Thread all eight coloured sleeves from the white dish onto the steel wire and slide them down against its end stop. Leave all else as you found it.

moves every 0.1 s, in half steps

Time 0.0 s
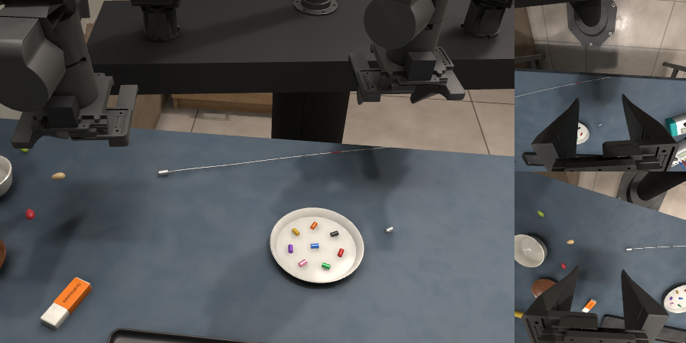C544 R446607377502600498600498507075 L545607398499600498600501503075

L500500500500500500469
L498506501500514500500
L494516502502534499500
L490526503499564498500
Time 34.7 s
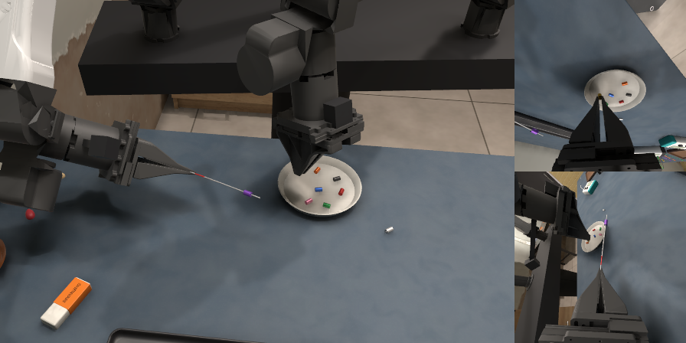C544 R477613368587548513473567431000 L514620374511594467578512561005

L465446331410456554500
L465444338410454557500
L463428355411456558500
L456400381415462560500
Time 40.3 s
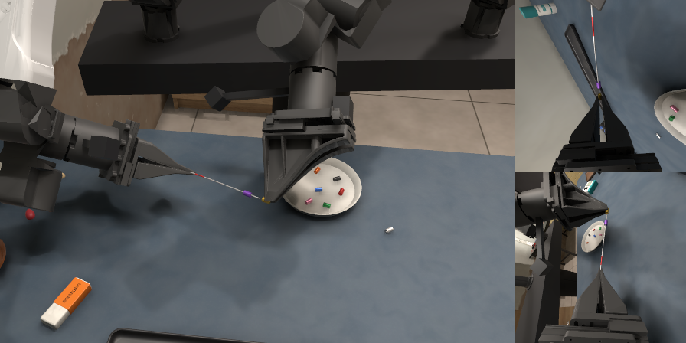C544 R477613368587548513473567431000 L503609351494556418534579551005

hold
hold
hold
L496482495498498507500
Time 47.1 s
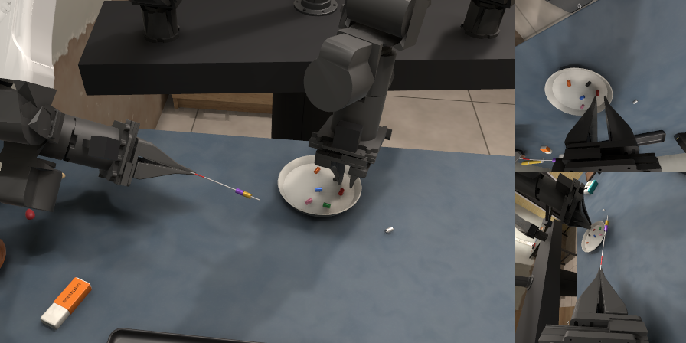C544 R477613368587548513473567431000 L530625373489596475592500460013

hold
hold
hold
hold
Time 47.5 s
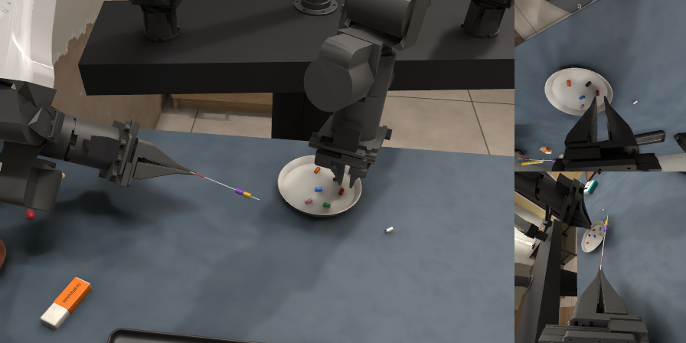C544 R477613368587548513473567431000 L530625373489596475592500460013

hold
L507526512510506497500
L501528504509508498500
L493534498507510502500
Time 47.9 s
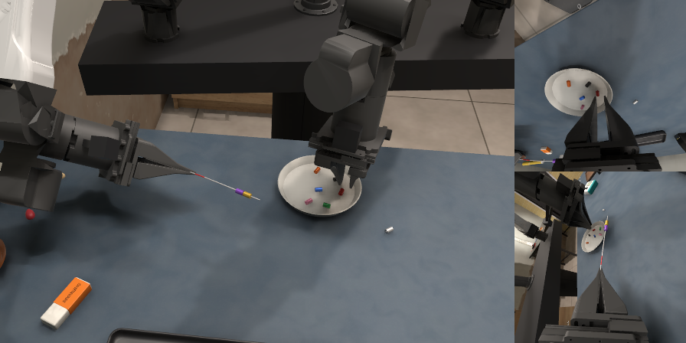C544 R477613368587548513473567431000 L530625373489596475591500459013

L487538490505512503500
L480534485501510507500
L477526480498508510500
L477518478
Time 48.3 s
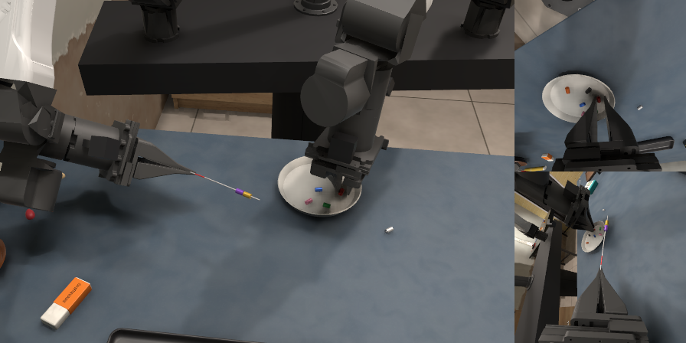C544 R477613368587548513473567431000 L529628373488597477590500457013

hold
L483514483
hold
hold
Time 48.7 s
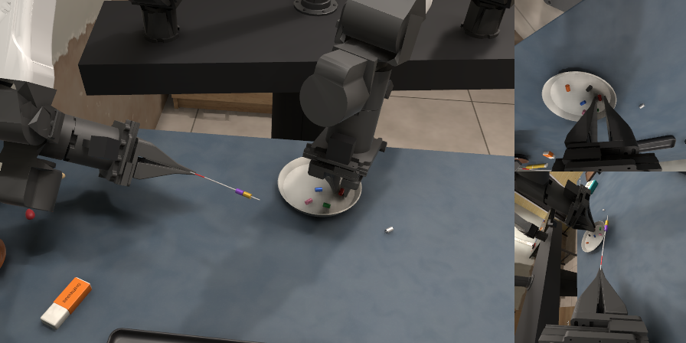C544 R477613368587548513473567431000 L528629373487596476590501456013

hold
L487512487
hold
L487512487499504506487
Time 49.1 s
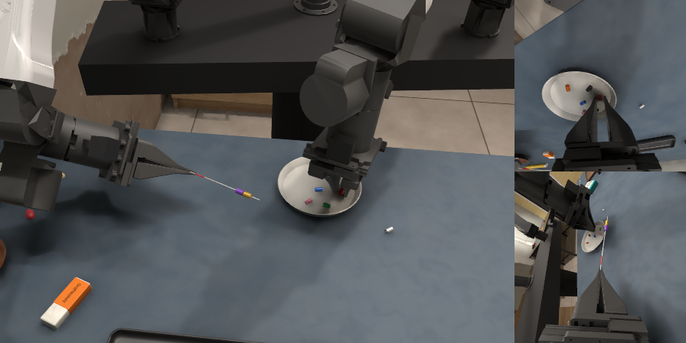C544 R477613368587548513473567431000 L528629373487596476590501456013

L491506489498504504500
L497500493498504501500
L498498494
hold
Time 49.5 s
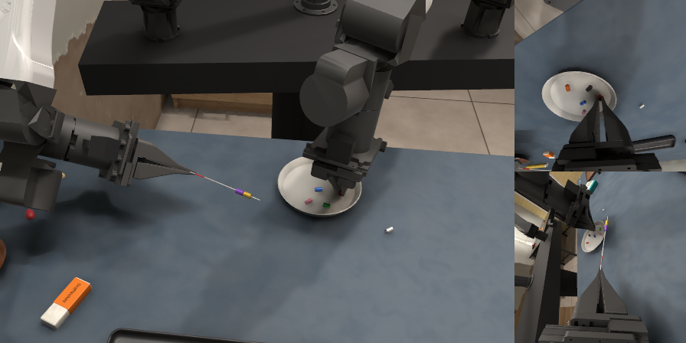C544 R477613368587548513473567431000 L528628373487596476590501456005

hold
hold
hold
hold
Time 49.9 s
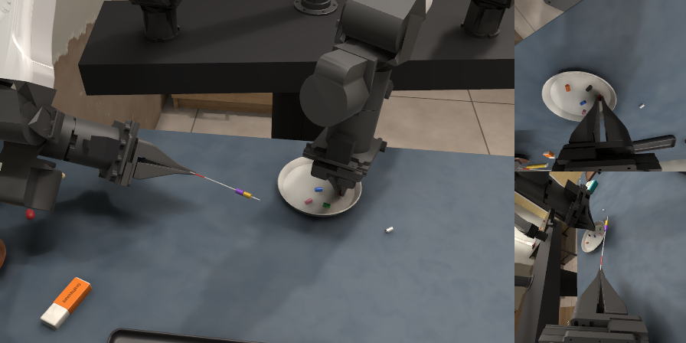C544 R477613368587548513473567431000 L528628373487596476590501456005

hold
hold
hold
hold
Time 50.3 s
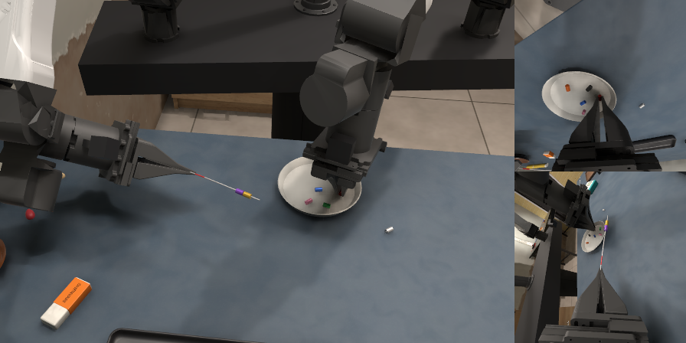C544 R477613368587548513473567431000 L528628373487596476590501456005

hold
hold
hold
hold
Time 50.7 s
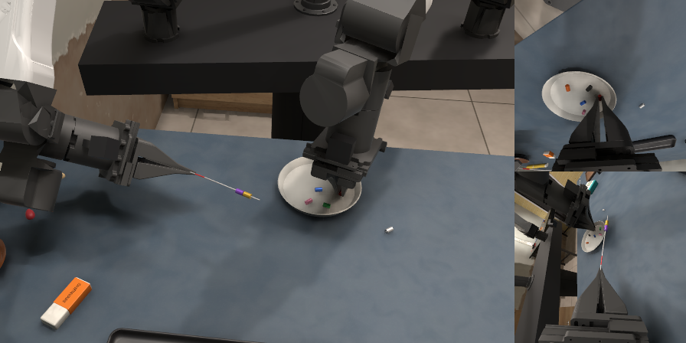C544 R477613368587548513473567431000 L528628373487596476590501456005

L498466494497504502500
L497436493495500504500
L488412484488486507500
L476398473482466512500
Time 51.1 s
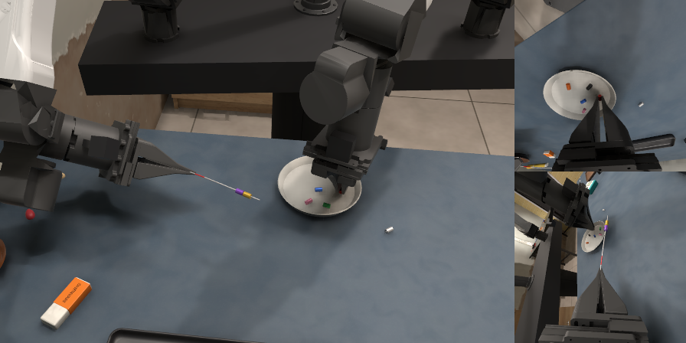C544 R477613368587548513473567431000 L528626373487596476590501457005

L458410451470436527500
L446432433462408538500
L435452419456388551500
L428466409452378562500
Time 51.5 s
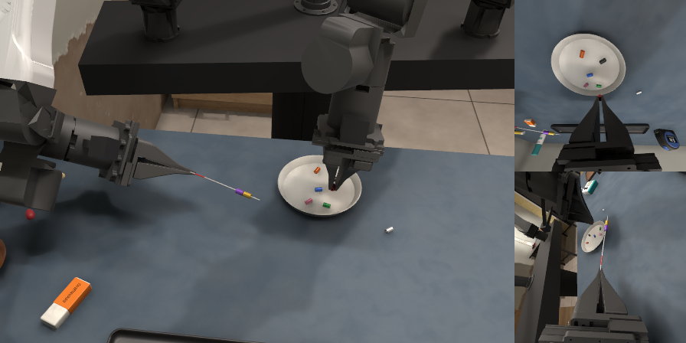C544 R477613368587548513473567431000 L523620366487591460599510490005

L427466405452376572500
L424452399451378580500
L426428398449384587500
L430410403449392590500
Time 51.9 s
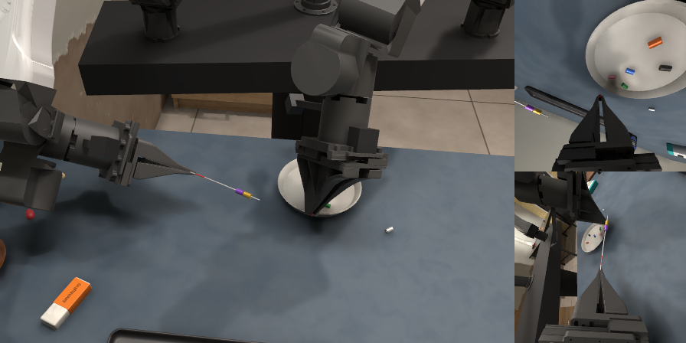C544 R477613368587548513473567431000 L515622358489580441586538535005

L437398418450406588500
L443392435454418583500
L447388453457432578500
L449388469460446568500
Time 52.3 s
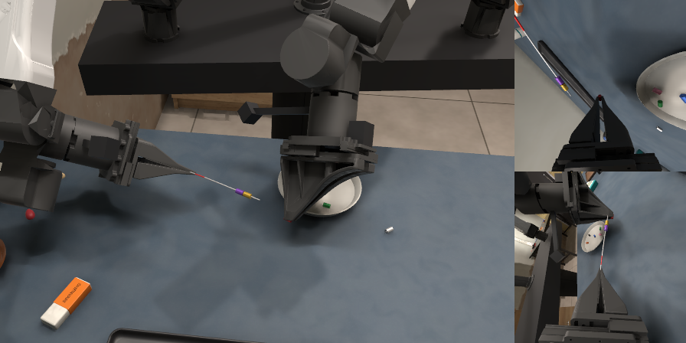C544 R477613368587548513473567431000 L508617352490567426554566552005

L457396481465460556500
L464406490473470542500
L475420492
L487434490
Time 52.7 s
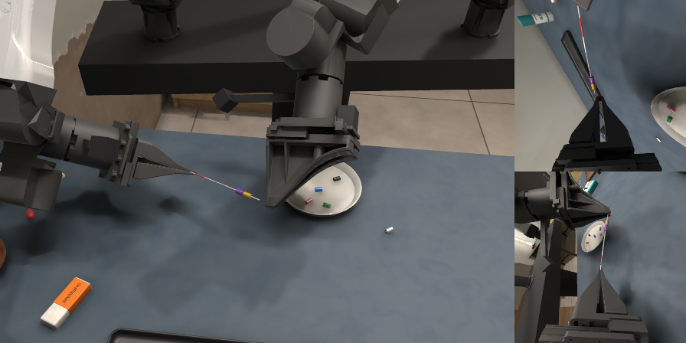C544 R477613368587548513473567431000 L502611352489559420536578552005

L497456490488490514500
L500474490495494509500
L501478492
hold
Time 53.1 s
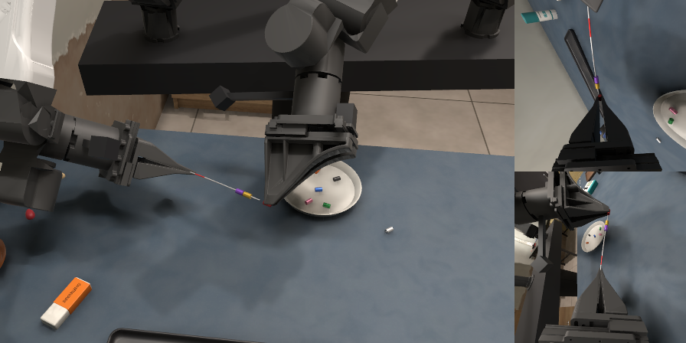C544 R477613368587548513473567431000 L503610351489558419534578552005

hold
hold
hold
hold
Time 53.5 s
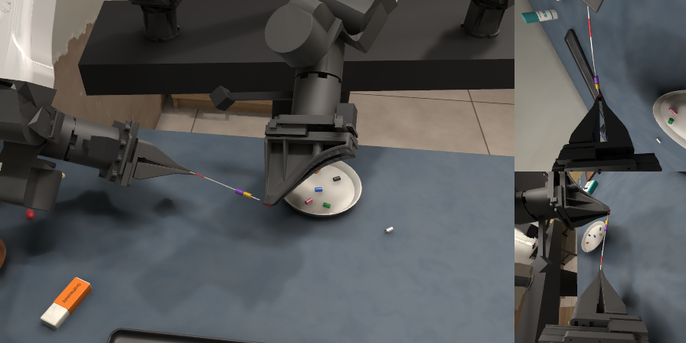C544 R477613368587548513473567431000 L503610351489558419534578552005

hold
hold
hold
hold
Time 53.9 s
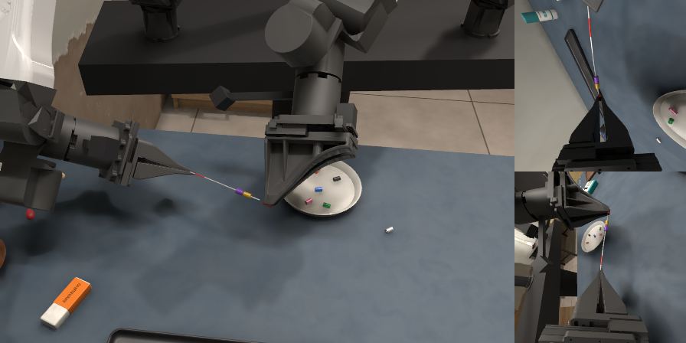C544 R477613368587548513473567431000 L503610351489558419534578552005

hold
L498478494496494508500
L498478494496494511500
L498478494497492512500
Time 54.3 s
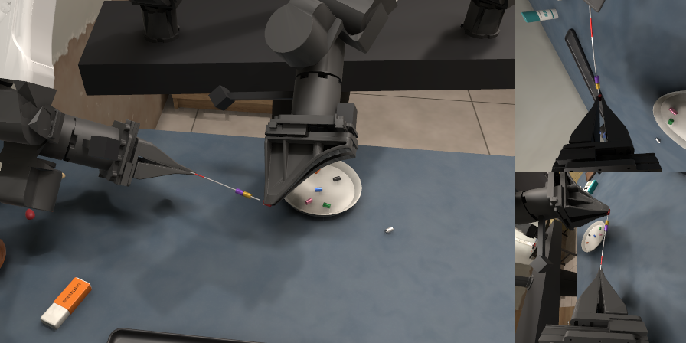C544 R477613368587548513473567431000 L502610351489558419533579552005

L498478494
hold
hold
hold
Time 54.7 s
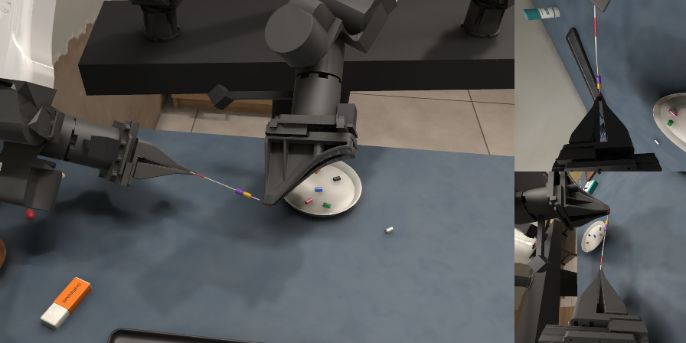C544 R477613368587548513473567431000 L502610351489558419530579553005

hold
hold
hold
hold
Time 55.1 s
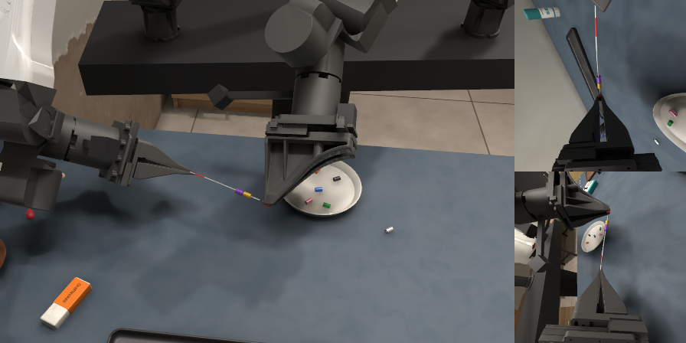C544 R477613368587548513473567431000 L502610351489558419530579553005

hold
hold
hold
hold
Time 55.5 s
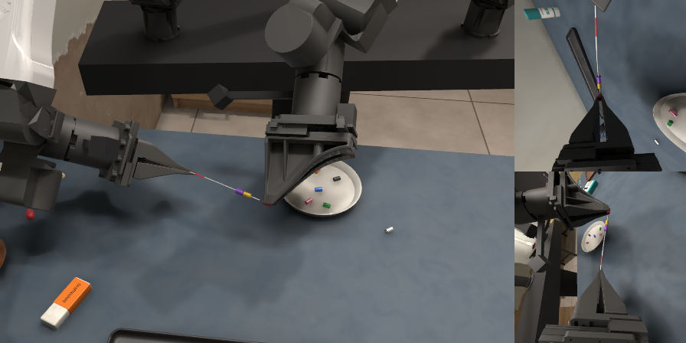C544 R477613368587548513473567431000 L502610351489558419530579553005

hold
hold
L493480498498500507500
L488482502499502508500
